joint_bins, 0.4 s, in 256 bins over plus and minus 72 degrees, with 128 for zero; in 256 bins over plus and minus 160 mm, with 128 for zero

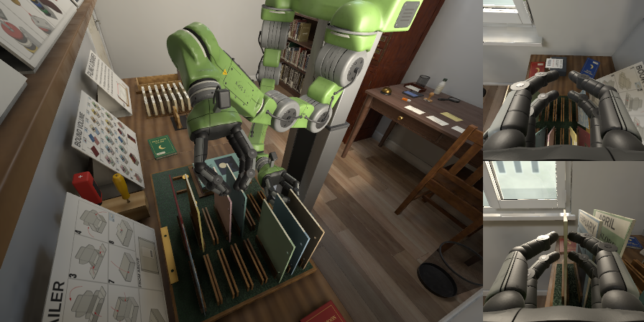R joints -55 -2 42 50 100 -40 10, 333 411 183, 0 100 0, 100 0 2, 14, tips 19 -15 146, 18 15 146, -18 15 147, -18 -14 146. L joints 11 26 70 38 71 142 -97, 555 483 415, 0 77 -64, 100 0 0, 13, tips 18 15 147, 18 -14 147, -18 -15 146, -18 15 147. Torso joints 723. Base. Camera 655 717 695, -33 -67 -66, -91 40 5

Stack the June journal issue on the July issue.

128 128 128 128 128 128 128 12 128 131 128 128 125 128 128 124 128 128 131 128 128 128 128 128 128 128 128 28 128 128 128 128 128 128 128 128 128 128 128 128 128 128 128 128
